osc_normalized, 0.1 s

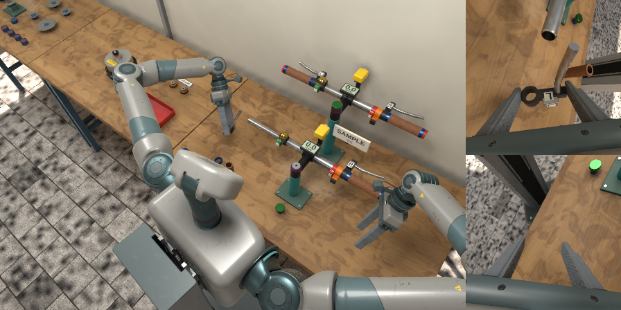R 412 -252 171, -47 19 -86, 83 43 -36, 71. L 447 396 116, -32 -54 -78, -65 -47 60, 84. Base. Camera -108 -372 1279, 34 47 -82, 73 -68 -9

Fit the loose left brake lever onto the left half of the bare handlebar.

[0.000, 0.000, 0.000, 0.000, 0.000, 0.000, -0.11, 0.013, 0.005, 0.016, 0.024, 0.049, 0.108, -0.16, 0.000, 0.000, 0.000]
